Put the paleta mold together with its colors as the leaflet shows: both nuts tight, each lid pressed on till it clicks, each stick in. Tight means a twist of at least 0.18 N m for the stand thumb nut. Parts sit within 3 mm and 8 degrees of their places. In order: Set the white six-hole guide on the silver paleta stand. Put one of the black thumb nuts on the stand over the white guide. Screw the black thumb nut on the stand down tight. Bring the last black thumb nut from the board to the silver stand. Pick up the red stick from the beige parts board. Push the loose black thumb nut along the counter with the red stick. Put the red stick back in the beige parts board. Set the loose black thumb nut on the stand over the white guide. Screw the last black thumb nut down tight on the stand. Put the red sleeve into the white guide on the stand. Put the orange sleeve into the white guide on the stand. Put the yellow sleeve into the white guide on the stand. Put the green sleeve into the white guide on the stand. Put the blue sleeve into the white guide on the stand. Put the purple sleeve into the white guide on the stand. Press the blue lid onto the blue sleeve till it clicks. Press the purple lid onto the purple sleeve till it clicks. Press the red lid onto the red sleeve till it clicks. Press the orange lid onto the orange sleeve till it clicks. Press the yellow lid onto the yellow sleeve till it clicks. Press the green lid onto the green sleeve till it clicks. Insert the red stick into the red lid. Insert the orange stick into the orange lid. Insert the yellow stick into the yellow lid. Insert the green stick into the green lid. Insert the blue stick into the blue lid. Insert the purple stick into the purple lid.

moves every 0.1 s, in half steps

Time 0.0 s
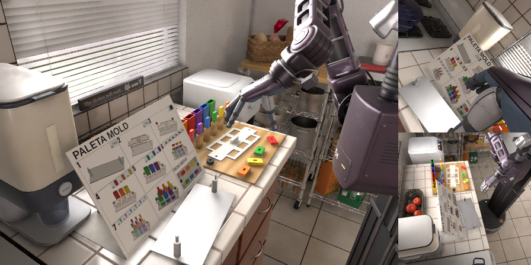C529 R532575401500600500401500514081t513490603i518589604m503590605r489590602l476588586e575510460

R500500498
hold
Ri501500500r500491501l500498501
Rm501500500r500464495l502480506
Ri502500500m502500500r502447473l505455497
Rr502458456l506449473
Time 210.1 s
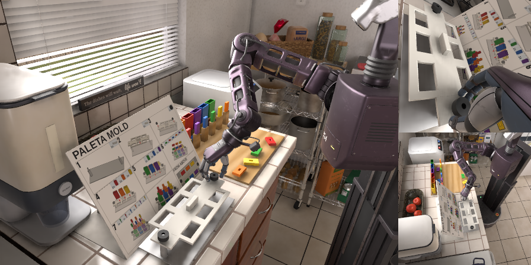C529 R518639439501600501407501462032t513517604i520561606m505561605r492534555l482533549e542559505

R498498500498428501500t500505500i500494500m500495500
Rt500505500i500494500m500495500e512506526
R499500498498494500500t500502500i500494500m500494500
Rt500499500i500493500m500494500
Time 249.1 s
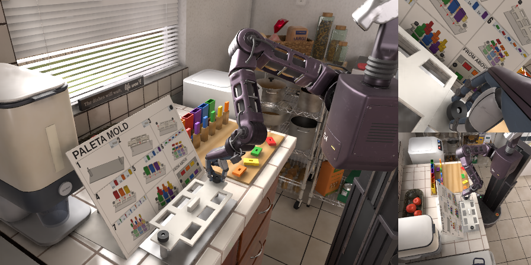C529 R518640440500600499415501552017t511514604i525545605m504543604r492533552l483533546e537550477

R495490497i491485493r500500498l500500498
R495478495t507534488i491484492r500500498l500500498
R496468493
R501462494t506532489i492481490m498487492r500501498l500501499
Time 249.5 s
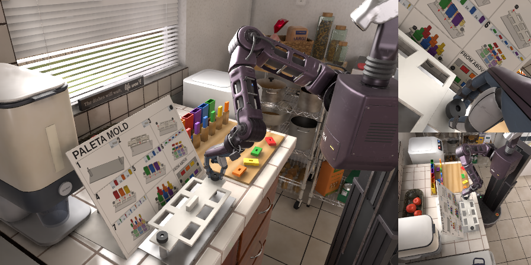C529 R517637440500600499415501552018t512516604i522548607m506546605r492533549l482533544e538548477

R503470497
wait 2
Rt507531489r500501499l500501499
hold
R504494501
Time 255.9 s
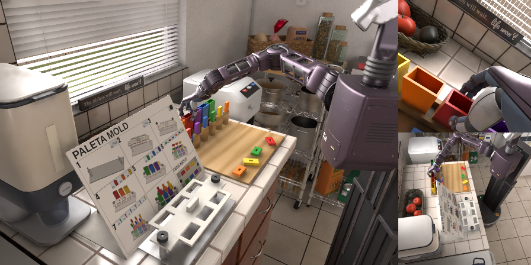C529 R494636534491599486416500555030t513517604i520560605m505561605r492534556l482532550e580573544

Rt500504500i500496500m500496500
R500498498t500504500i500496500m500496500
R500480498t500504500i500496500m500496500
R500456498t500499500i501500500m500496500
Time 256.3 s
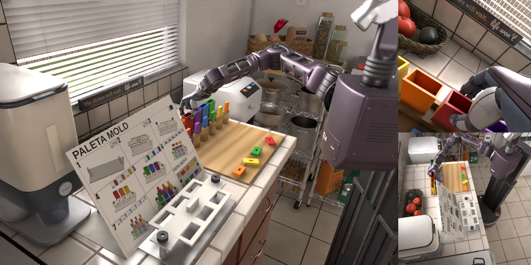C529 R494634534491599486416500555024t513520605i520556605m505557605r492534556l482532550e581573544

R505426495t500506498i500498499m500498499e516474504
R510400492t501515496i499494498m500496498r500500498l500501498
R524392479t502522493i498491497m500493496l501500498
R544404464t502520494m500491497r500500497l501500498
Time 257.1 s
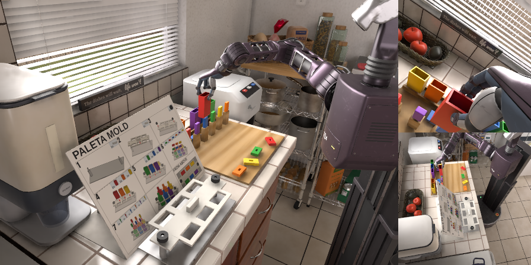C529 R512606518490598486417499555022t513522604i520556605m505556605r492534551l482533546e593568548

R541500393r500500498l500501498e476478490
R519502383e444456478
R499502380r500501498e421436462
R487502377e407422442
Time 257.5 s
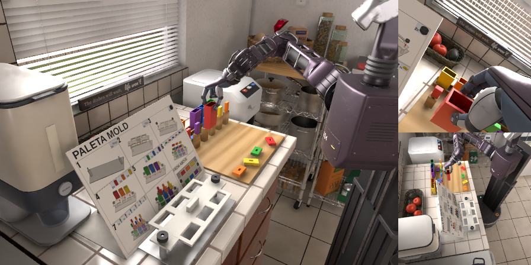C529 R515607495490598486416499555022t513522604i520556605m505556605r492534549l482534544e583560543

R476500381e404412422
R469500385r500501498l500501499e407422411
R465500386e414430398
R465500386e421446394
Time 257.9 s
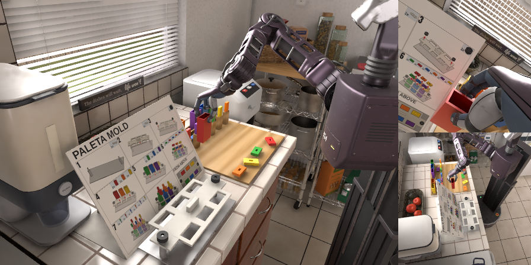C529 R508607471490599486416500555022t513522604i520556605m505556605r492535547l482535543e563544525

R465498386500498500500e431460390
R465498384e440464384
R465500386e450476386
R464498388e454494394
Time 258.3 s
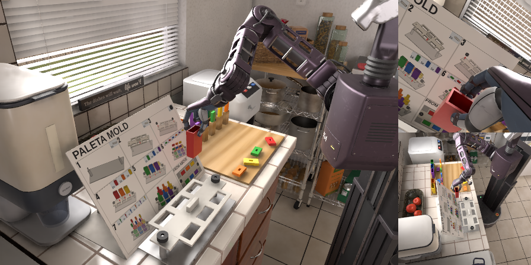C529 R500607448491599486416500554022t513522604i520556605m505556605r492535547l482535543e550536501

R464500388e459508399
R464500388e464516398
R466502388e469522400
R465504386e474528397
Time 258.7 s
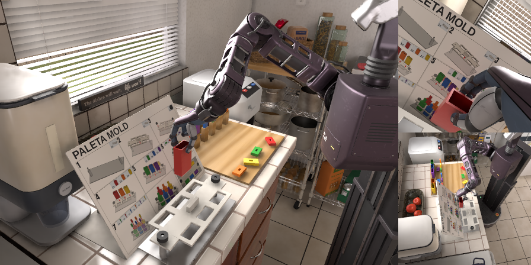C529 R492608425491599486416500554022t513522604i520556605m505556605r492535547l482535543e542539480

R465510386e475548403
R466518390500498502500e472574413
R469534403e473594425
R472550421e481596429
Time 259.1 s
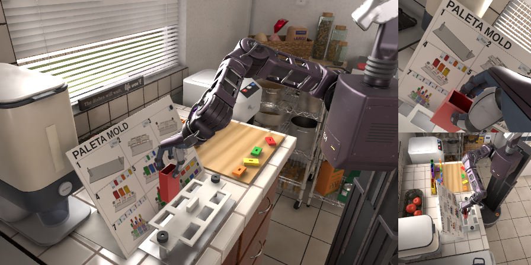C529 R485613404492599486415501553022t513522604i520556605m505556605r492535547l482535543e537553460

R482554448e489580452
R492546473e494556476
R498528493e495534495
Re498514501
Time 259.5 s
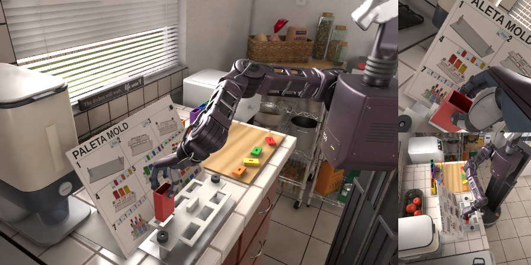C529 R483621398491599486415500553022t513522604i520556605m505556605r492535547l482535543e535565453

R501502502
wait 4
R502498500
hold
R502498500
hold
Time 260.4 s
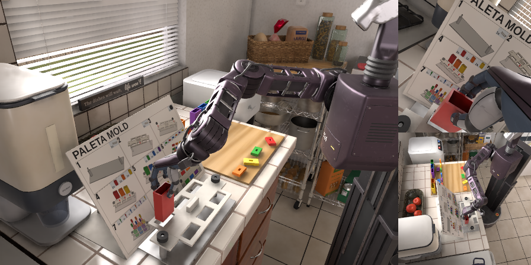C529 R483621399491598485415500553022t513522604i520556605m505556605r492535547l482535543e535566454

hold
R502500500
R502502500
R502506500
R502506499m499490496r500501500
R502508499
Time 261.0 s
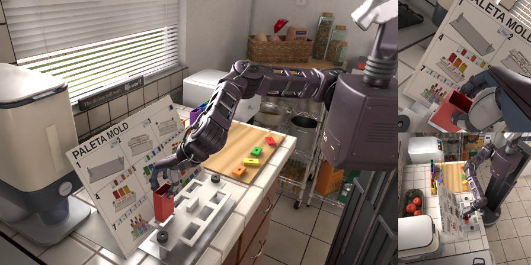C529 R483622399491598485415500553021t513522604i520556605m505556605r492536547l482535543e535567454

R502510499
R502512500
R502512500
R502508499
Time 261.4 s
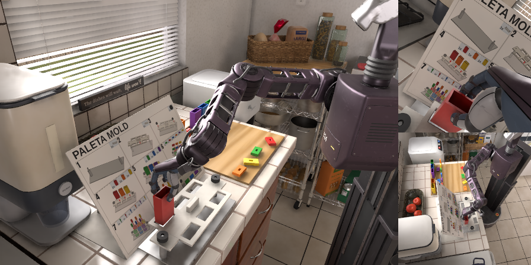C529 R483625399491598485415500553021t513522604i520556605m505556605r492536547l482535543e535568454

hold
hold
hold
R504514501
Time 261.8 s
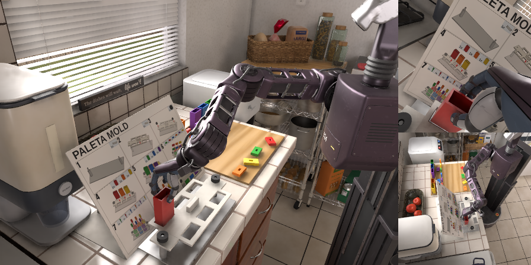C529 R483626399491598485415500553021t513522604i520556605m505556605r492536547l482535543e535568454

R502530500e497530503
R502540500e496542501
R502540500
R502534499
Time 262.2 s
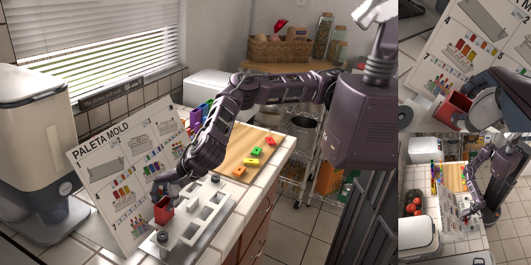C529 R483634399491599485415500553021t513522604i520556605m505556605r492536547l482535543e534575454

R502526499
R502518499
R502510500t502515496i499493498m500493497e500518502
R502502500t501505499i500498499m500498499
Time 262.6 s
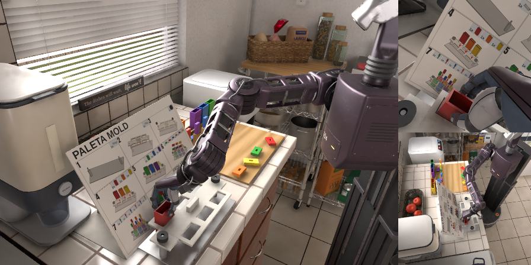C529 R483637399491598485415500553022t513522604i520556605m505556604r492536547l482535543e534579453

R502498500t500499500i500501500m500501500
Rt500497500i500503500m500503500
Rt500495500i500505500m500505500
Rt500493500i500507500m500507500r500498502l500499501
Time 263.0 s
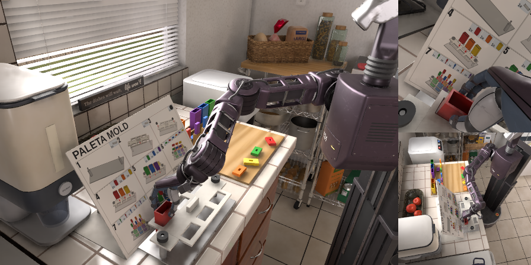C529 R483637399491598485415500553030t513517604i520560605m505561605r492536547l482535543e534579454

Rt500495500r500498503l500498505
Rr500499505l500499504
Rr500499504
Rl500500501
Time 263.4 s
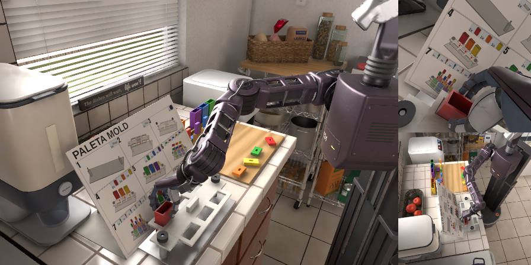C529 R483637399491598485415500553038t513514604i520564605m505565605r492534553l482533547e534579454

Rr500500502l500500501
Rr500500502l500500501
Rl500500501
Rr500500502l501500502
R502488500
R502468500
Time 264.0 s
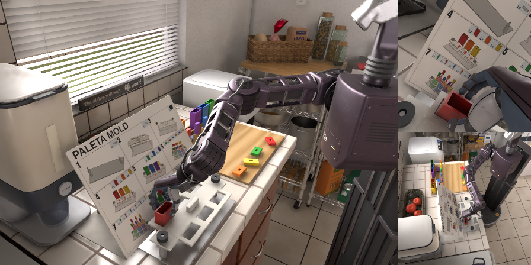C529 R483635399491598485415500553039t513513604i520564605m505565605r492534556l482533550e534579454

R507456512
R516456535e495436536
R526464562t500499500i500502500m500501500e493434560
R534476587502500499500e498434582
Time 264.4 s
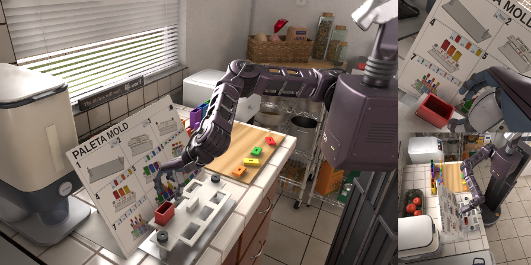C529 R486627407490598485415499553040t513513604i520565605m505565605r492534556l482533550e533568461

R539484600503500497500e506428584
R540488605505502495500e516418574
R542488605505502495500e523424572
R541490607505502495500e525444582
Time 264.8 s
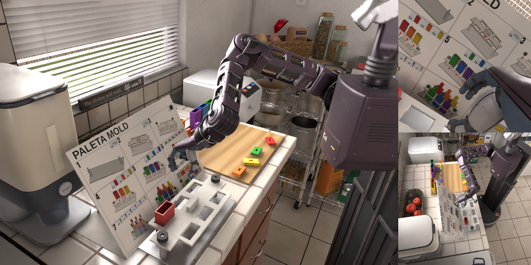C529 R494625429492599488416500554041t513513604i520566605m505566605r492534556l482533550e536553477

R541490607e529452582
R541490607505500497500e534452577
R542490605505500497500e540460580
R540490605505500495500e542476587
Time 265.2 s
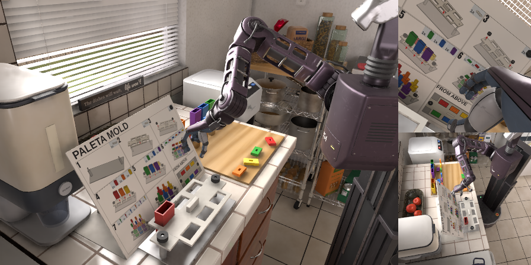C529 R502623451494599490416500554041t513513604i520566605m505566605r492534556l482533550e543544494

R536490604505502495500e545490594
R529490606505502497500e551502599
R523490607505500497500e558506597
R512490608505500497500e564508590
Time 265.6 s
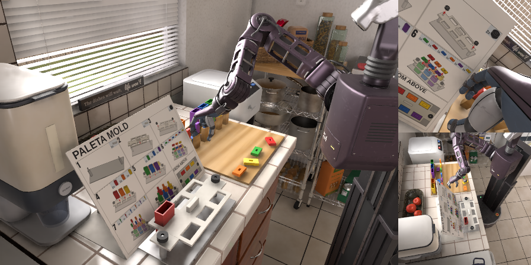C529 R508621473496600493416500554041t513513604i520566605m505566605r492534556l482533550e554543514

R500490607505500497500e565522586
R486490606505500497500e562538582
R470490602505500497500e553548569
R457490598505502497500e538552553
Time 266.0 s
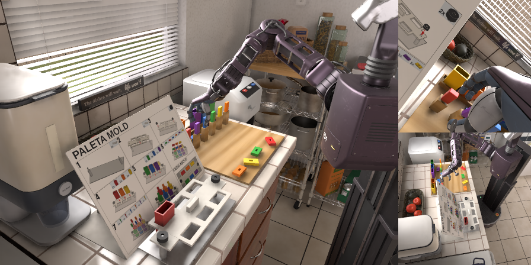C529 R504619495498600496416501554041t513513604i520566605m505566605r492534556l482533550e566550531

R444494591505502497500e522546534
R436498589506500500500e509540521
R434512582506500500500e494540509
R438530575e483546502
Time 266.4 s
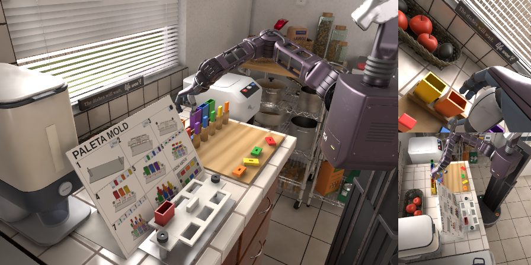C529 R491621514500600499416501554041t513513604i520566605m505566605r492534556l482533550e568558536

R452552558e480550499
R471566534502500500500
R488566514
R498552500
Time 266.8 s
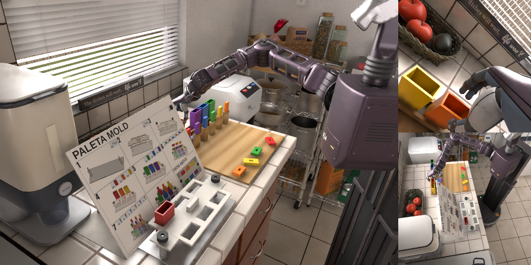C529 R486633521501600500416501554041t513513604i520566605m505566605r492534556l482533550e565567535

R501532496
hold
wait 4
R501498496
hold
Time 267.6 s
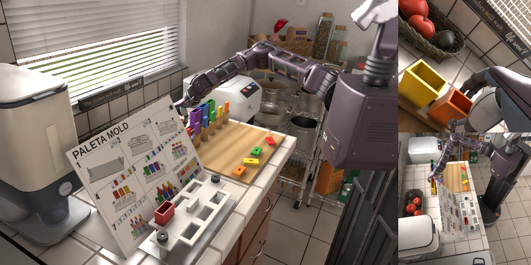C529 R485636521500600500416500554041t513513604i520566605m505566605r492534556l482533550e564569535

R501498496
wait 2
Rt500505500i500496500m500496500
hold
R500500498i500495500m500496500
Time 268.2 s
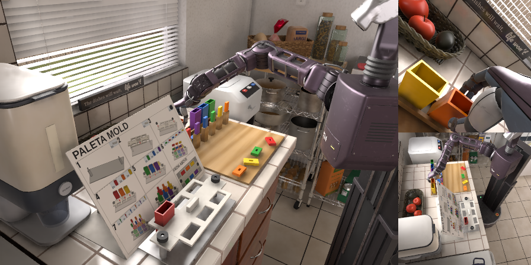C529 R485636521500600500416500554035t513516604i520563605m505563605r492534556l482533550e564569535

Rt500504500i500496500m500496500
R500498498502498500500i500496500m500496500
R502494499t500503500i500496500m500496500
R503476497500500500500t500503500m500496500
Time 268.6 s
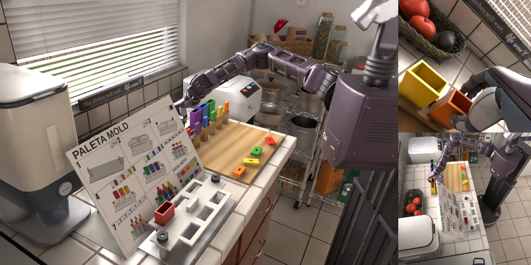C529 R485636521500600500416500554026t513519604i520558605m505558605r492534556l482533550e564569535

R503452497t500504500i500497500m500496500
R500420498t500499500i500497500m500498500
R505398497t500501500i500501500m501500500e517460504
R516394485t500509498i499498500m500497499r500500499e521458505
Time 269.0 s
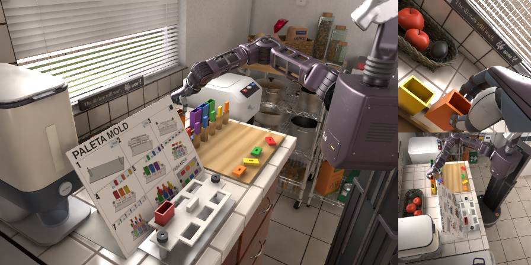C529 R485622521500600500416500554025t513519605i520557605m505557605r492534556l482533550e566563535

R533408469t501518496i499494499m500494498r500500497l500500498e523462506
R554432450t502521493i499490497m499490496e527470509
R570456433t502519494i499490497e527476509
R580480421t502520494i499489497m500488496r500500498l500500498e520474503
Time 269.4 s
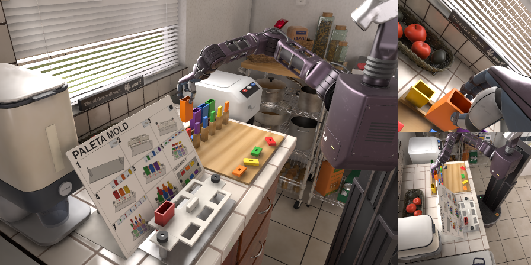C529 R495607512499600500416500554021t513523604i520557605m505557605r492534553l482533548e572557537

R579496417r500500498e512464495
R567506407r500500498l501500498e492448475
R554508398r500500498l500501498e474438456
R535508391e455434433
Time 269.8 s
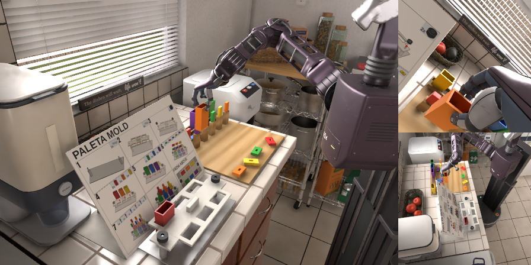C529 R509607494499600500416499554021t513522604i520556605m506556605r492534551l482534546e570547532

R518508387t502521493r500500498l500500498e444432412
R502510385e437440398
R492508385e438458394
R481508386r499501499l500501499e444466387
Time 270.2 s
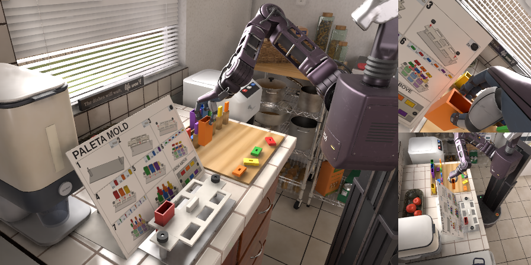C529 R510609471500600500416500554021t513522604i521556605m506556605r492534549l482534544e558535512

R474506390498498500500e452480389
R469506391e454496396
R468506391e456512402
R468508391t503521493r500501499e461518402
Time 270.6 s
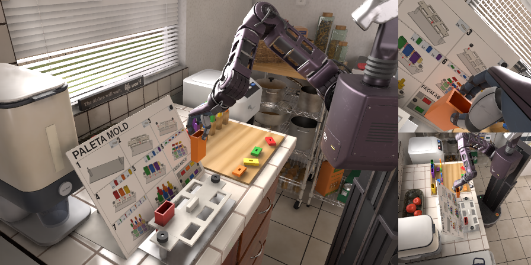C529 R503611449500600500416500554021t513522604i521556605m506556605r491534548l482535543e548533490

R468508389
R468510391
R469514393
R471526402e472560421
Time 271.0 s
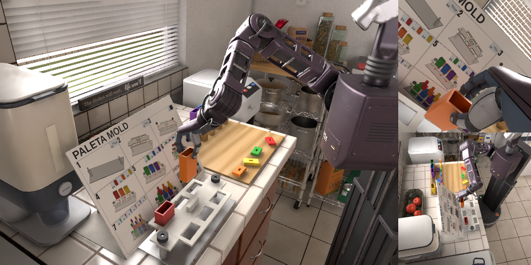C529 R496613426501600500416501554021t514522604i521556605m506556605r492535547l482535543e541540470

R475534418e471576443
R483536446e476570465
R492532475e485546484
R498520493
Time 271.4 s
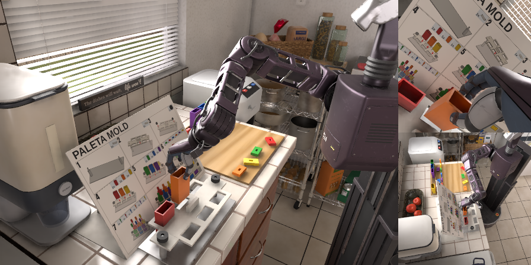C529 R492620414501600500416501554021t514522604i521556605m506556605r492535547l482535543e537553461

hold
hold
hold
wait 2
R504500501
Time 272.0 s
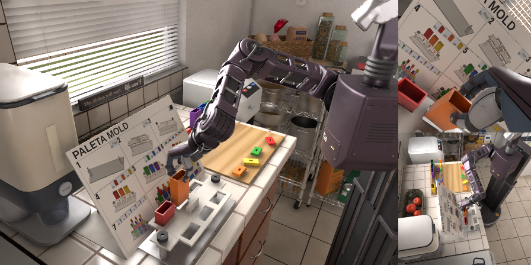C529 R492621414500600500415500553021t514522604i521556605m506556605r492535547l482535543e537554461

hold
hold
R502498500
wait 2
R502496500500494500500
R502492500500488500500
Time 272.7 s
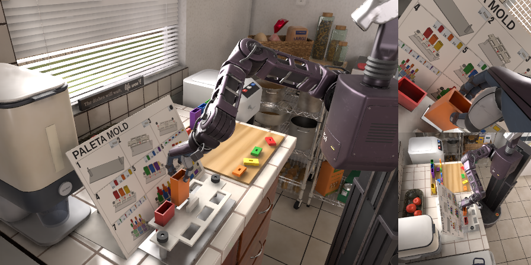C529 R492621415500600500415500552021t514522604i521556605m506556605r492535547l482535543e536553462

R502494500e497504514
R502500500e496508509
R502504499e497508503
R502506499
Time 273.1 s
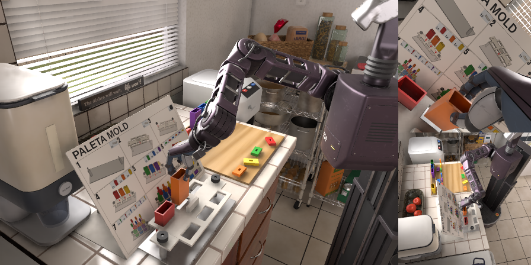C529 R492621415500600500413501549021t514522604i521556605m506556605r492535547l482535543e536554464

R502508499
R502510499
R502512499
R502512500
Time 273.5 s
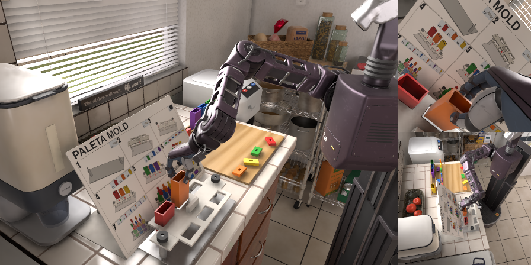C529 R492623415500600500413500549021t514522604i521556605m506556605r492535547l482535543e536556464

R502508500
hold
R502500499
hold
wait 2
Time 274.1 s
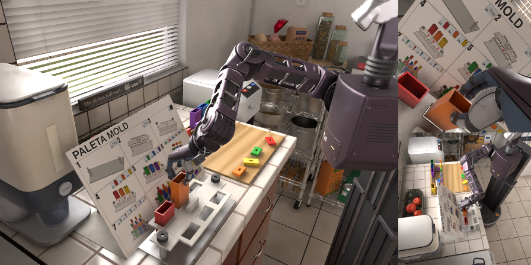C529 R492624415500600500413500549021t514522604i521556605m506556605r492535547l482535543e535556464

R502514499e496516501
R502530499e492530500
R502540499e492536500
R502540499e492536498
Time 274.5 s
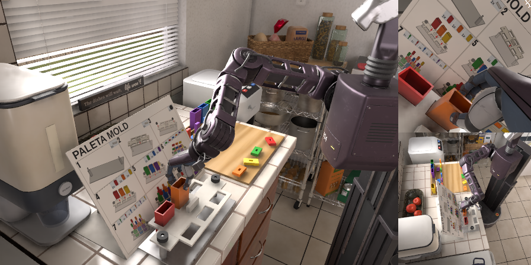C529 R492630415500600500413500549021t514522604i521556605m506556605r492535547l482535543e534561464

R502534499
R502526499
R502516500
R502510500t501515496i499493498m499491496r500501500
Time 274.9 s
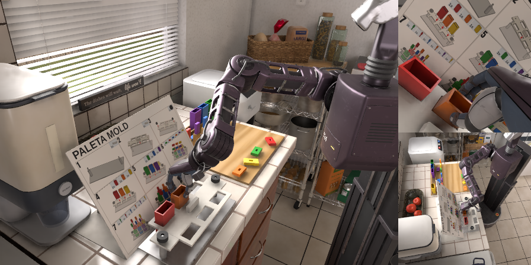C529 R492635415500600500413500549021t514522604i521556605m506556605r492535547l482535543e533566463

Rt500505499i500498500m499497499
Rt500499500i500501500m500501500r500499500
R502498499t500497500i500503500m501504500r500499500
Rt500496500i500505500m501505500
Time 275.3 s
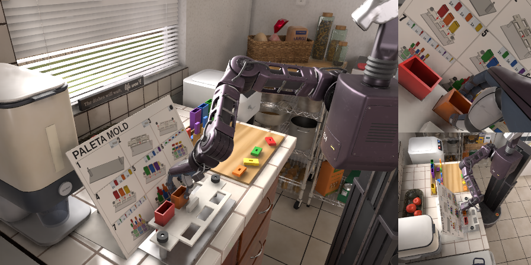C529 R492636415500600500413500549026t514519605i521558605m506557605r492535547l482535543e533566463

Rt500493500i500508500m500508500r500500502l500499501
Rt499495500i499506500m499506500r500499505l500498504
Ri499503500l500499504
hold
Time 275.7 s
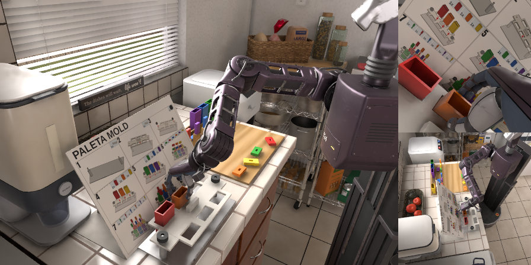C529 R492636415500600500413500549038t513514605i520565605m506565605r492534552l482533546e533566463

Rr500500502
Rl500500501
Rr500500502l500500501
Rl500500501
Rr500500502l500500501
hold
Rl501499502
R502488500
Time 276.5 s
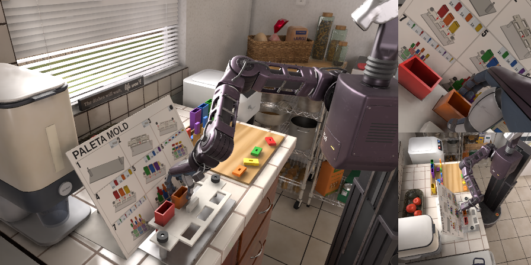C529 R492636415500600500413500549039t513513605i520565605m505565605r492534555l482533549e533566463

R502468500
R505454514t500499500i500501500m500501500e507456514
R514450536e511438532
R520458567500500502500e518422552
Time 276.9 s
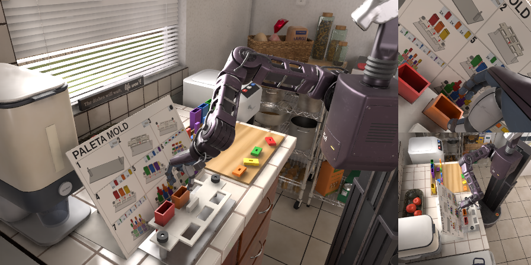C529 R493628418500600500413500549040t513513605i520565605m505566605r492534556l482532550e534558467

R527468591498502501500e523424574
R531476607496502501500e525442591
R532480611496502501500e531452598
R532480611495502503500e537460600
